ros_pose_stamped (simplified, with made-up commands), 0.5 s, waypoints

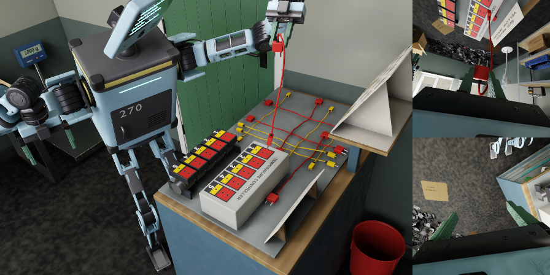R 321 -367 310, 0 0 -100, 0 100 0, 110. L 518 345 494, 37 -60 -71, 85 52 0, 31. Base. Camera 1303 -342 936, -71 36 -60, 52 85 -11
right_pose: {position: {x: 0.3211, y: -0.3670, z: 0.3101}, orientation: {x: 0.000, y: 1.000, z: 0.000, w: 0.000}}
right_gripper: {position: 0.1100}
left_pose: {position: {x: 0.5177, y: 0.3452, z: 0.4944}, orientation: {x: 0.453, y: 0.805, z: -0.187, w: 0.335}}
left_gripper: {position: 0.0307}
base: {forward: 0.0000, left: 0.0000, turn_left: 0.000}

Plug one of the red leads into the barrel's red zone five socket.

left_pose: {position: {x: 0.5177, y: 0.3453, z: 0.4945}, orientation: {x: 0.453, y: 0.805, z: -0.187, w: 0.336}}
left_gripper: {position: 0.0181}
